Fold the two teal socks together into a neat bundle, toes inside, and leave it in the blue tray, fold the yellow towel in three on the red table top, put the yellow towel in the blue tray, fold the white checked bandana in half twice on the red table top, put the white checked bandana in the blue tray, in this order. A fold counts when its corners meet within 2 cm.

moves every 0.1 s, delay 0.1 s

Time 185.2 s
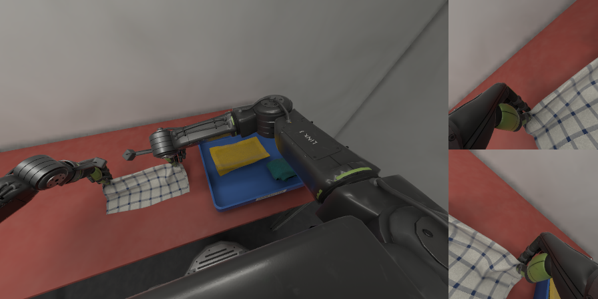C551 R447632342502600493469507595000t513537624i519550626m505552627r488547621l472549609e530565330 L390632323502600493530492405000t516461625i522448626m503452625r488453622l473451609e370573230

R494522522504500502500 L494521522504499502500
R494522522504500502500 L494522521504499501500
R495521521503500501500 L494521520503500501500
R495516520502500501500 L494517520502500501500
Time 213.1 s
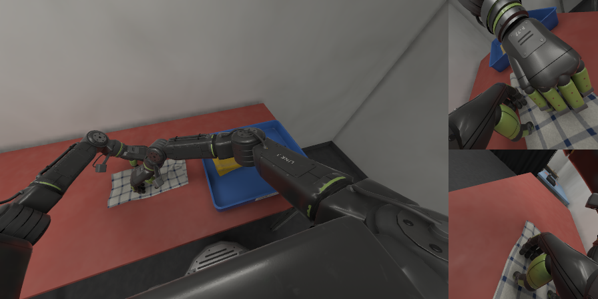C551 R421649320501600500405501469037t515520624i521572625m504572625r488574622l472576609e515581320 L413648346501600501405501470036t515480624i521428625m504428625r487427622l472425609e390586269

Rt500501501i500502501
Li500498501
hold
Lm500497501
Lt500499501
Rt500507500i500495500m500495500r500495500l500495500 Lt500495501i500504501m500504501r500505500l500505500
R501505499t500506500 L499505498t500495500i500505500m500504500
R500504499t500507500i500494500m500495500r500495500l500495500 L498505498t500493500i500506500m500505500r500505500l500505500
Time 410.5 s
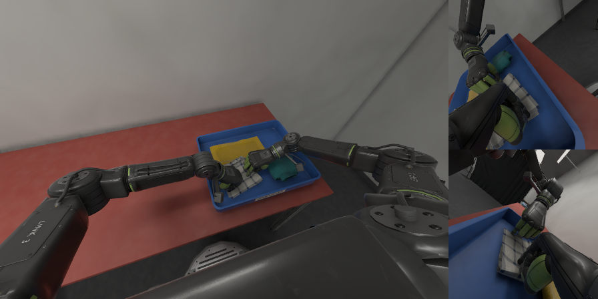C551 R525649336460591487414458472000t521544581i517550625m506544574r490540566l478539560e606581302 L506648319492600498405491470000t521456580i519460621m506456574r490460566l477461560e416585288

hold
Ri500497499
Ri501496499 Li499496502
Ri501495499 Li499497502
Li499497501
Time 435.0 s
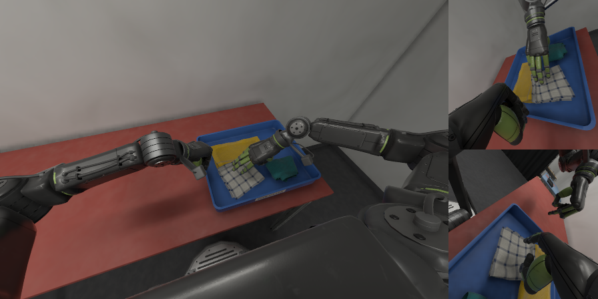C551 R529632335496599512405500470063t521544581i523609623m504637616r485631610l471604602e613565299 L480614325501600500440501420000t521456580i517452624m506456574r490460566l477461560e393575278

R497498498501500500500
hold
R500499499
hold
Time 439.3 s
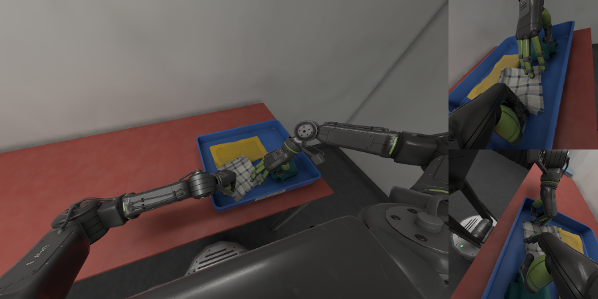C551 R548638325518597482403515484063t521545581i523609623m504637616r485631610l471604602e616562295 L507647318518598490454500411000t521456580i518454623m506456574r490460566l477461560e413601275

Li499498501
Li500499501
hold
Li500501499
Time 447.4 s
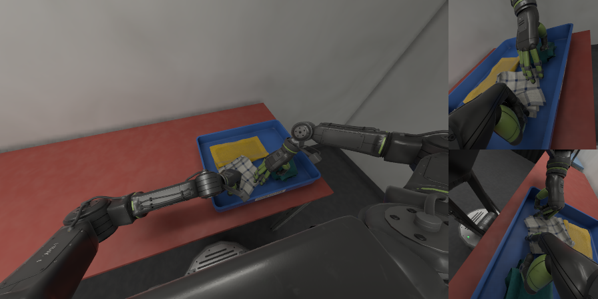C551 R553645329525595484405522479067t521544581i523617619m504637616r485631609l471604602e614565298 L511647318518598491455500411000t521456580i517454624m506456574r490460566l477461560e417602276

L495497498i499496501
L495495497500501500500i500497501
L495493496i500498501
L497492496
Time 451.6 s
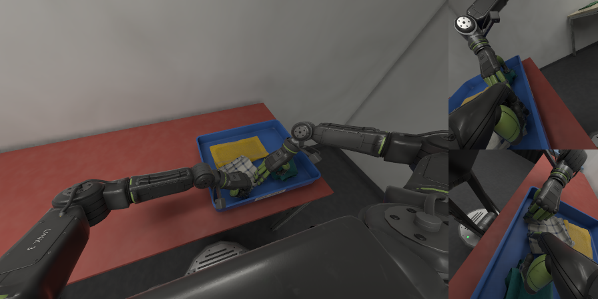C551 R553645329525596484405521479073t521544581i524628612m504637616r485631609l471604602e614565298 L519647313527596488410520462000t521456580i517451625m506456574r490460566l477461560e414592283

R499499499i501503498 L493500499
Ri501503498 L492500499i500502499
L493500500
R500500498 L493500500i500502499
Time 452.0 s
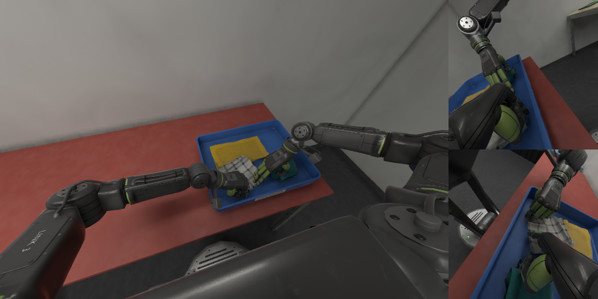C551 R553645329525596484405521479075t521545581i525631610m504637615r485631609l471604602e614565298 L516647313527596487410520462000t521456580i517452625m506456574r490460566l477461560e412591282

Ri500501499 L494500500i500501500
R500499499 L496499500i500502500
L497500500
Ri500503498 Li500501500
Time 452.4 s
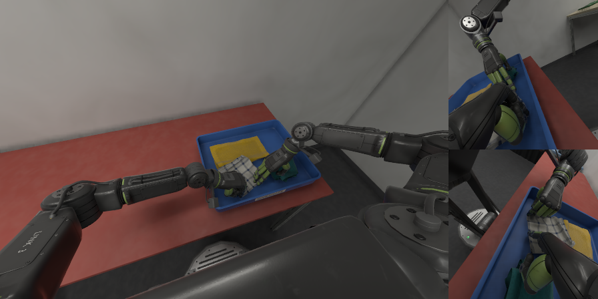C551 R553645329525596484405521479074t521545581i525630611m504638615r485631609l471604602e614565298 L514647313527596487410520463000t521456580i517453624m506456574r490460566l477461560e411591282

R499499499
Ri500502499 Li500499500
Ri500498501
R499492499i500498501 L498492498
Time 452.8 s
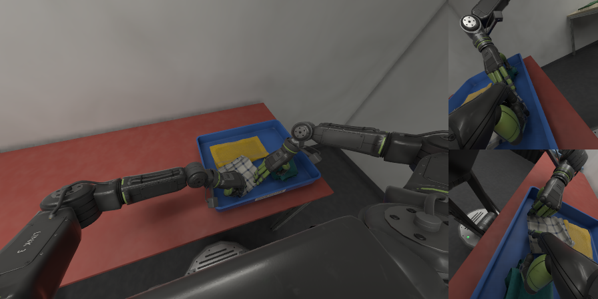C551 R553645329525596484405521479075t521544581i525633609m504638615r485631609l471604602e614565298 L514647313526596487410520462000t521456580i518454624m506456574r490460566l477461560e410591282

R498480500i500502499 L497479499501499500500
R495473502503499502500i500503497 L492468501501497502500
R489476506507497507500i500503497 L485462503501495506500i500498501
R484482509509495510500i500499500 L479462505502493508500
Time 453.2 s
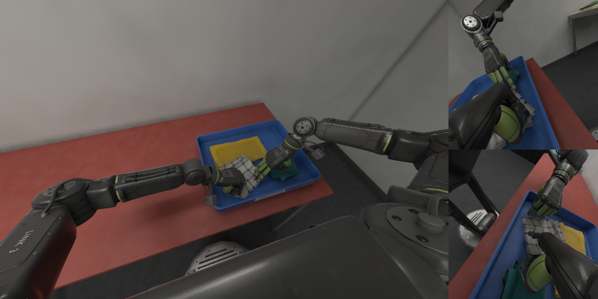C551 R552637330522597488404519478074t521544581i524631610m504637616r485631609l471604602e615562296 L511638314524596489410518460000t521456580i518455624m506456574r490460566l477461560e406585283

R481488510510495511500i500499501 L476464507502491509500
R478492508510496511500i500498502 L470468509502490509500
R476495504509496509500 L464473511503490509500i499499500
R475496501508496507500i500500501 L462478512503490508500
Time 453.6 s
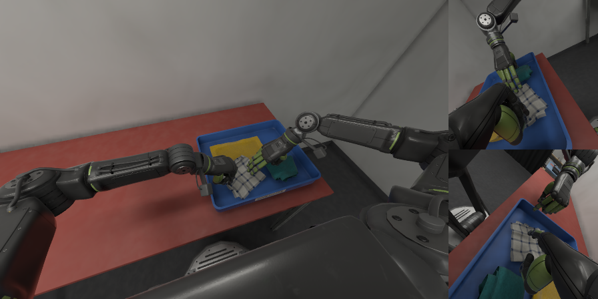C551 R542633335507600503404507473074t521545581i524630610m504637616r485631609l471604602e615563296 L499623318512599495415508448000t521456580i518453624m506456574r490460566l477461560e398574283

R477497501507497506500 L466481511502491507500e485478495
R480497500506498505500 L472485509502492507500e487480496
R485498500505499504500i500503498 L478488507502494505500i500498501
R491498500503499503500 L485492504501497503500
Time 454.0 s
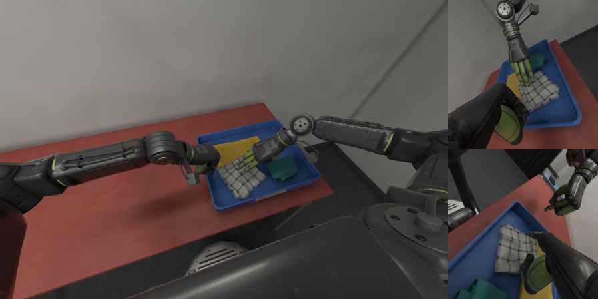C551 R533632336498599513405502470073t521544581i524629612m504637616r485631609l471604602e614564298 L485616323502600500422501437000t521456580i518454624m506456574r490460566l477461560e393566280

R496498499 L494495501500499502500
Ri500499501
hold
hold
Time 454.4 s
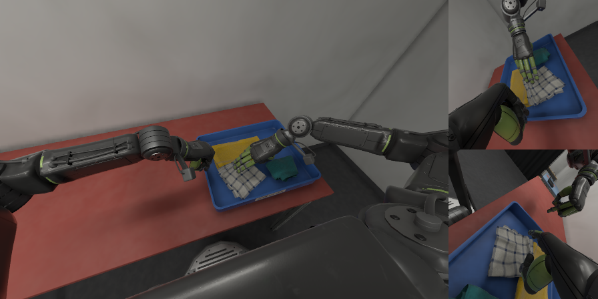C551 R531631337496599514405501469075t521544581i524632609m504637616r485631609l471604602e614564298 L483615324500600500423500436000t521456580i518452624m506456574r490460566l477461560e392565280

R504501489500500498500i500500499 L508507503499499497500
R507503478498499496500i500501499 L518514508498499495500
R508506472497498494500i500502498 L525521511497499494500
R506508471497498493500 L529527511497498492500
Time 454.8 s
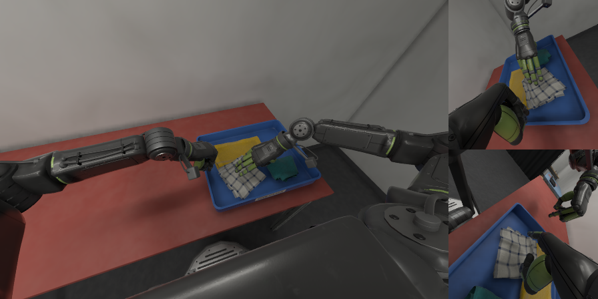C551 R534633331500599513405504468073t521545581i524629611m504637616r485631609l471604602e616563295 L488619327505600497424502435000t521456580i518452625m506456574r490460566l477461560e397571283

R499511475497498494500 L528532508496497491500
R492514481497498495500 L524534505496497491500
R489517486498498496500 L520533502498497493500
R491517490499498497500 L515530499499498495500
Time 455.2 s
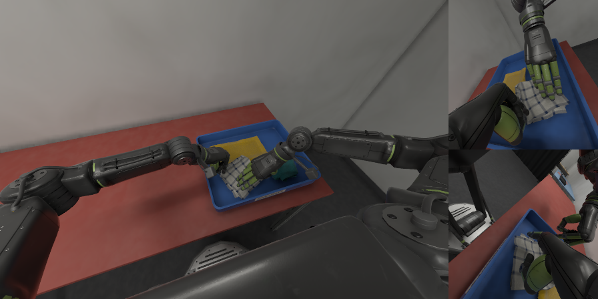C551 R533639321508599509407511465073t521544581i524629611m504637616r485631609l471604602e614566297 L500633330517598491427507432000t521456580i518452625m506456574r490460566l477461560e406583284

R494516493e494506507 L510524497e510514498
R496513496 L506518496500500499500
R498507498 L502510497
hold
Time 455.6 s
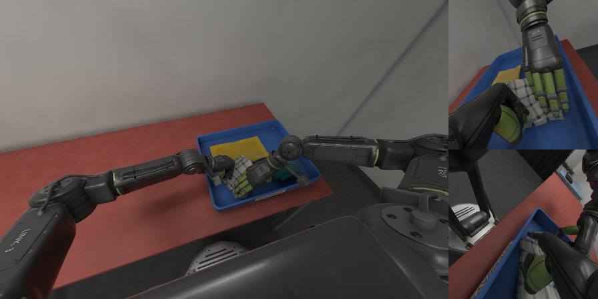C551 R531646319510599508408512464073t521544581i524629611m504637616r485631609l471604602e612569299 L505644329520597491428508431000t521456580i518452625m506456574r490460566l477461560e409588283

R499499499
hold
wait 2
R500500499 L500501499
R501504499 L500504499
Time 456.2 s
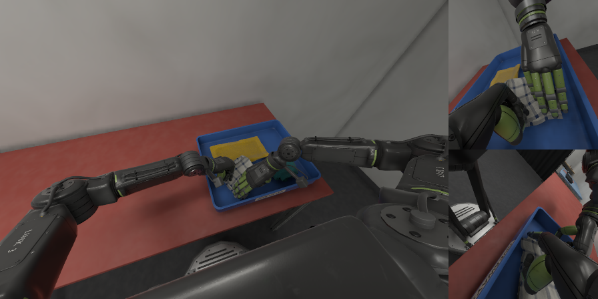C551 R531646319510599508408512464073t521545581i524629611m504637616r485631609l471604602e612569299 L505644330521597491428509431000t521456580i518452625m506456574r490460566l477461560e409588283

R501506499 L500507498
R500505499 L499507498
R500503500 L499505498
L499503499
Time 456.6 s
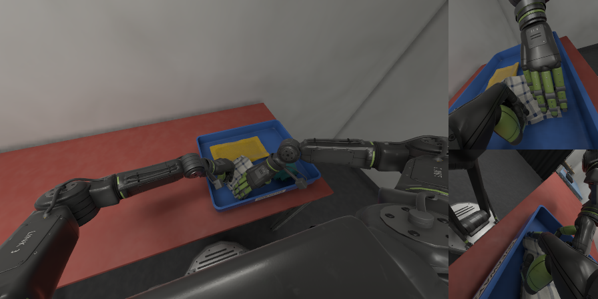C551 R531648319509599508408512463074t521544581i524629611m504638615r485631609l471604602e612570299 L505647329521597491428509431000t521456580i518453624m506456574r490460566l477461560e409590282

hold
Li499499500
L498501499
L497501500
L496500501
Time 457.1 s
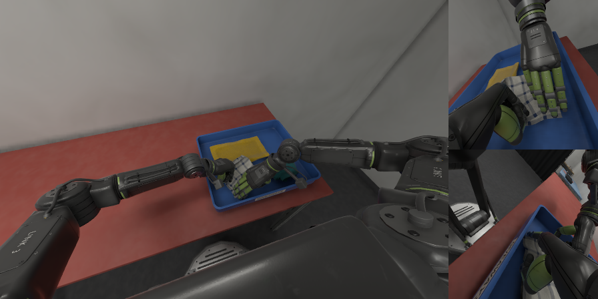C551 R531649319509599508408511463074t521544581i524629611m504638615r485631609l471604602e612570299 L505647330521597491428509431000t521456580i518454624m506456574r490460566l477461560e409590282

L496500502
L496500503i499497501
L495500503
L495501503i499496501
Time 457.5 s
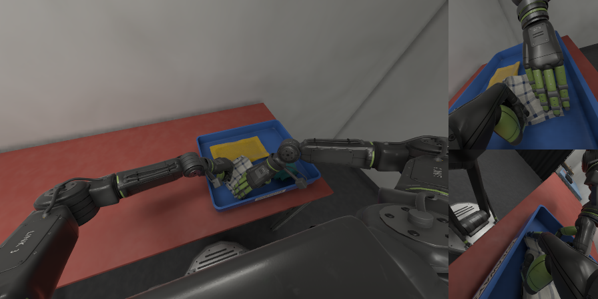C551 R531649319509599508408511464074t521545581i524629611m504638615r485631609l471604602e612570300 L504647331521597491428509431000t521456580i518454624m506456574r490460566l477461560e409589283

L495501504i499496501
L495501503
Rm501498501 L496500502
L497500502i499495502
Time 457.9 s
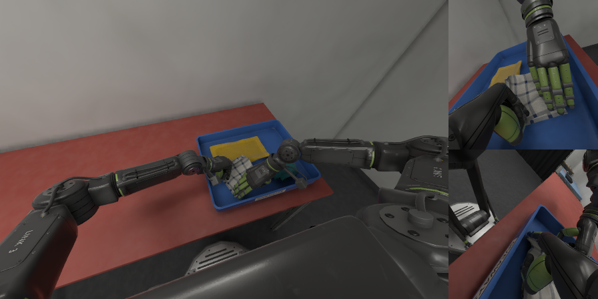C551 R531649319509599508408512464074t521544581i524629611m503638615r485631609l471604602e612570299 L502647333521597491428509431000t521456580i518454624m506456574r490460566l477461560e409588283

hold
Li499494502
L498501499
Li499494502
hold
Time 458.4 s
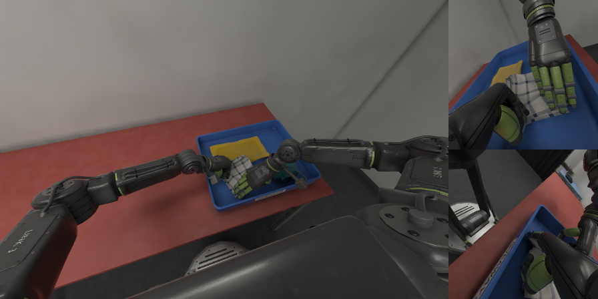C551 R532649319509599508408512464074t521545581i524629611m503638615r485631609l471604602e612570300 L502647333521597491428509431000t521456580i517452625m506456574r490460566l477461560e409588283

R498498499500500499500
R496495499
R495491498
R495487497500500499500
R496483497 Li499496501
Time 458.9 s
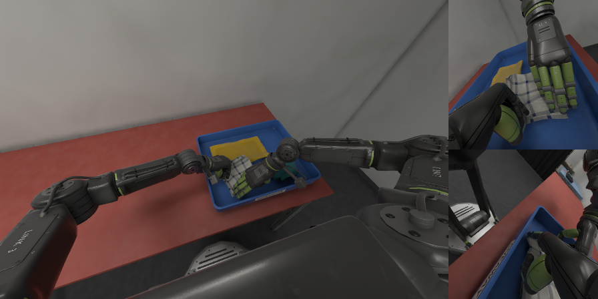C551 R530646319510599508408512464073t521545581i524629611m504637616r485631609l471604602e611569300 L502647333521597491428509431000t521456580i517452625m506456574r490460566l477461560e409588283

R499478498
R506475502500500501500 L499498499
R515474507500501503500 L498491498
R523477512501502505500 L496478498500500502500i499498501
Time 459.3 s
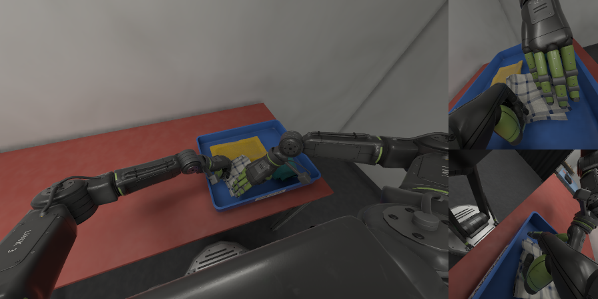C551 R532637319510599508407512464073t521544581i524630611m504637616r485631609l471604602e615564297 L502646333521597491428509431000t521456580i517449625m506456574r490460566l477461560e408587283

R527482517501502505500 L493464498501500503500i500502499
R523488521501502505500 L486457494502500505500i501504499
R513493522502502505500 L476455490503501508500
R499497520503502505500 L469459489503501509500e477466498
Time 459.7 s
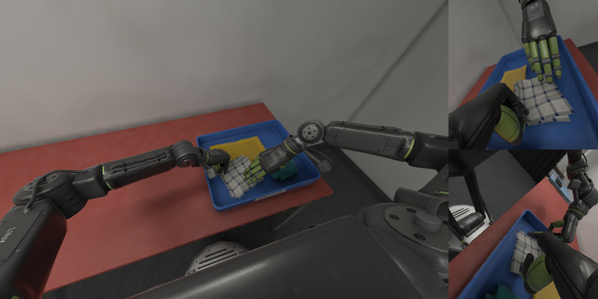C551 R541630328501600509406504467073t521544581i524630611m504636616r485631609l471604602e619559291 L496631332514599493428506431000t521456580i517453624m506456574r490460566l477461560e401578284

R486500517503502504500 L466463488503500509500
R481501513503501503500 L470471488503500508500
R482500508503501501500 L479480491503500506500
R488499504503500500500 L489489494502501504500
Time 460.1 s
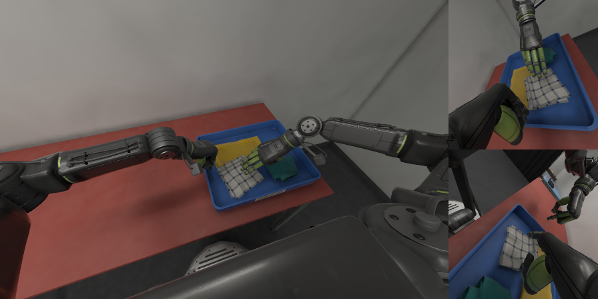C551 R536630335496599513405500469073t521545581i524630611m504636616r485631609l471604602e616562295 L483617327502600498427500432000t521456580i517452625m506456574r490460566l477461560e393567280

R495499501 L496495497
L500498498500500500500
L500499499
R499499499
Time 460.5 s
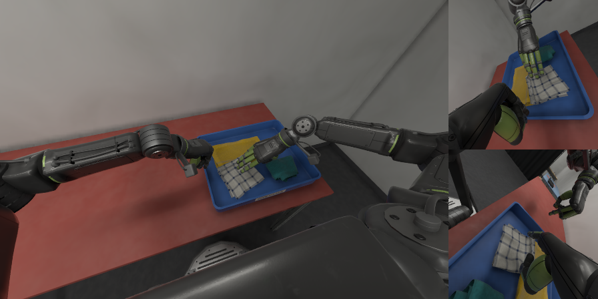C551 R534630336496599515405501469073t521544581i524630611m504636616r485631609l471604602e616563296 L482615326500600500427500432000t521456580i517452625m506456574r490460566l477461560e392566280

R499499493499500499500i500503497 L504503500500500499500
R500500484499500496500 L514510501499499496500
R499503475498499493500 L524517502497499493500
R497506470497498491500 L530524503496498491500
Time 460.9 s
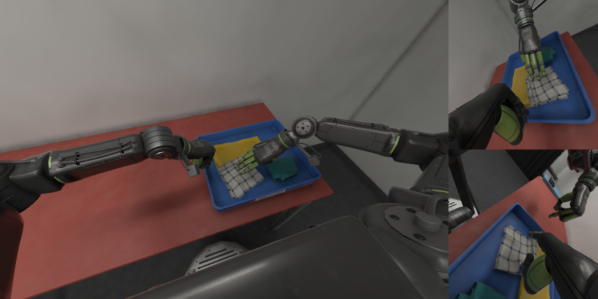C551 R534631332500599514405504469073t521544581i524630611m504636616r485631609l471604602e616563295 L486618327504600498427502431000t521456580i517452625m506456574r490460566l477461560e396570282

R493509471498498490500 L530529503495497490500
R487512475499498490500 L527534502495497489500
R485514480499498492500e486510517 L522534499496497490500
R487517485499499495500 L517533497497498493500
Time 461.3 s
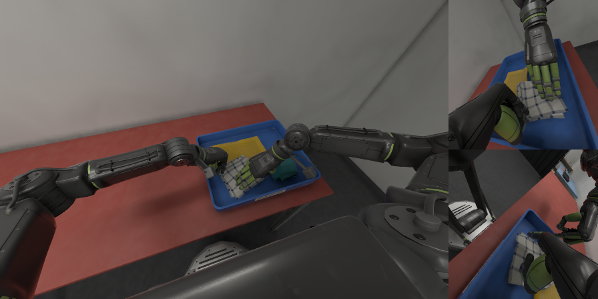C551 R531636320514598511408517466073t521545581i524629611m504636616r485631609l471604602e612566300 L499632328519598490431506428000t521456580i517452625m506456574r490460566l477461560e404583282

R491517491499500497500 L512528497498499496500
R495516495 L508522497e508512498
R497511497 L503514497e504506499
R498505498 Le501503499
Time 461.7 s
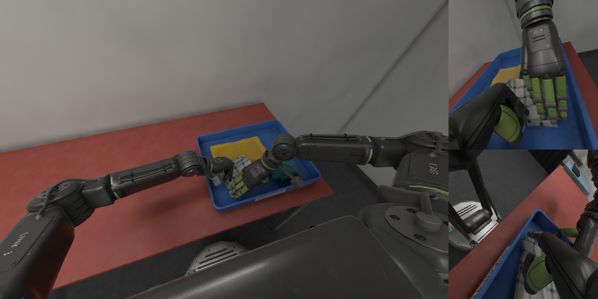C551 R528643317518598510409521465073t521544581i524629611m504636616r485631609l471604602e609570303 L505643328524596488432508427000t521456580i517452625m506456574r490460566l477461560e408589281

L500500498
hold
L499499499
R500500499 L499501499
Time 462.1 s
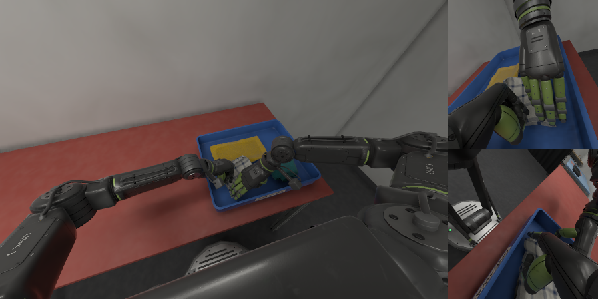C551 R528644317518598510409520465073t521544581i524629611m504636616r485631609l471604602e609570303 L505644327524596488432508427000t521456580i517452625m506456574r490460566l477461560e408590281

R499504499 L499504499
R499506499 L500506498
R499504499 L500505498
R500502499 L499504499
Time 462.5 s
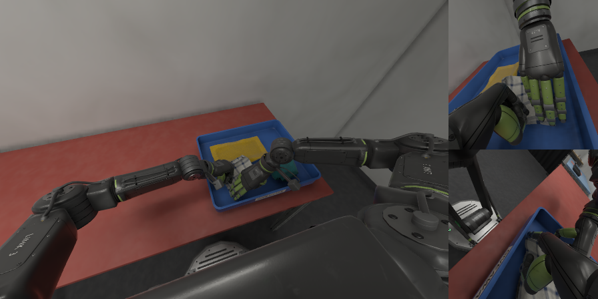C551 R528646317518598510409520465073t521545581i524629611m504637616r485631609l471604602e608571303 L505646327524596488432508427000t521456580i517452625m506456574r490460566l477461560e408591281

R500501499 L499502499
R500501499 L499502498
Rm500499501
L498501499
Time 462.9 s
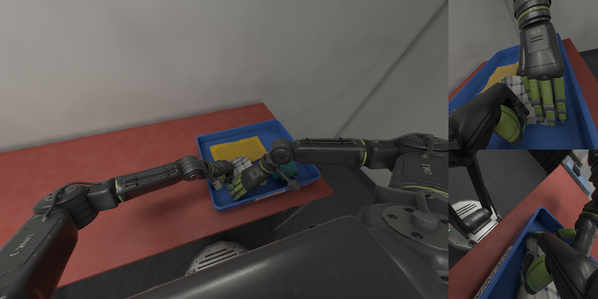C551 R528647317517598510408520465074t521544581i524629611m504637615r485631609l471604602e609571303 L505647328524596489432509427000t521456580i518452624m506456574r490460566l477461560e408591281

Rm500498502 L497501500
R499499499 L497501502i499500500
Rm500497502 L496501503
R500500499m500497502 L495501503i499499500
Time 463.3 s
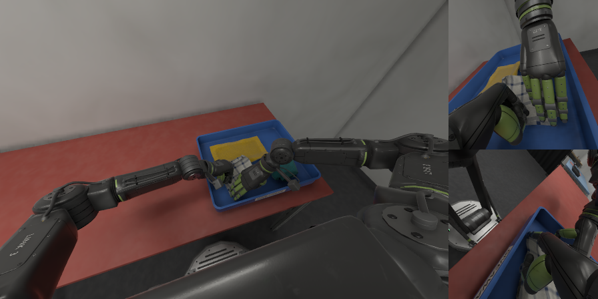C551 R527646317517598510408520465073t521544581i524629611m504636616r485631609l471604602e608571303 L504647329524596488432508427000t521456580i517454624m506456574r490460566l477461560e408591281

L495501504
R500500499m500498501 L495501504i499497501
L495500504i499497501
Rm501498500 L495501504
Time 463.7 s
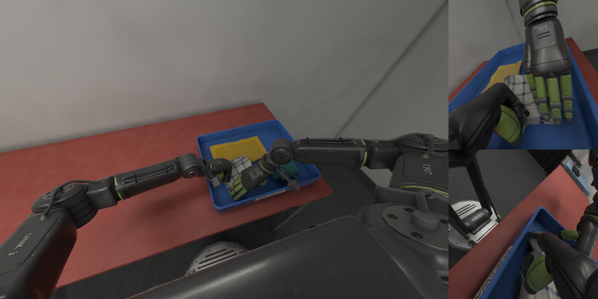C551 R528647317517598510408520465073t521545581i524630611m504636616r485631609l471604602e609571303 L503647330524596488432508427000t521456580i518454624m506456574r490460566l477461560e408590281

Rm501499500 L496501504i499496501
L497501502
Rm502500501 L497501501i498494502
Rm502498502 Li499496502
